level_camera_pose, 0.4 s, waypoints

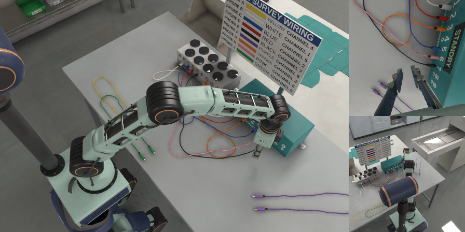R 297 1042 521, 1 100 1, 46 -1 89, 29. Base. Camera 1134, -2 84 55, 100 2 0
R574761380501600501546499589029 B500500500

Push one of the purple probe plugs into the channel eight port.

R574761368501600500596499528033
